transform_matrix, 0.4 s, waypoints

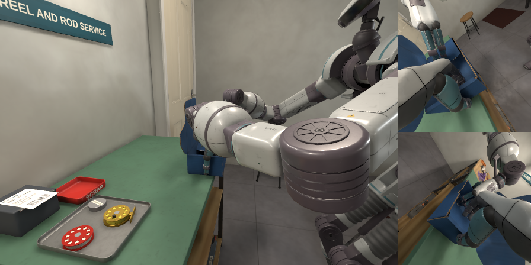R 674 -70 908, 48 1 -88, -2 100 0, 56, tips 22 20 153, 30 97 155, 6 96 154. L 665 101 844, 5 14 -99, 1 99 14, 32, tips 21 -30 154, 29 -80 152, 6 -85 154. Base. Camera 518 856 1211, 23 -94 -27, -97 -23 -1
right matrix: -0.877 -0.020 0.480 0.674 -0.018 1.000 0.009 -0.070 -0.480 0.000 -0.877 0.908; gripper: 0.056; thumb: 0.022 0.020 0.153; index: 0.030 0.097 0.155; middle: 0.006 0.096 0.154
left matrix: -0.999 0.009 0.049 0.665 0.015 0.989 0.144 0.101 -0.047 0.144 -0.988 0.844; gripper: 0.032; thumb: 0.021 -0.030 0.154; index: 0.029 -0.080 0.152; middle: 0.006 -0.085 0.154
base: 0.000 0.000 0.000

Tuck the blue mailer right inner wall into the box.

right matrix: -0.878 -0.021 0.478 0.676 -0.019 1.000 0.007 -0.072 -0.478 -0.003 -0.879 0.899; gripper: 0.052; thumb: 0.022 0.023 0.153; index: 0.030 0.094 0.155; middle: 0.006 0.095 0.154
left matrix: -0.999 0.011 0.050 0.665 0.019 0.986 0.166 0.104 -0.047 0.166 -0.985 0.831; gripper: 0.034; thumb: 0.021 -0.032 0.153; index: 0.030 -0.086 0.154; middle: 0.006 -0.086 0.154
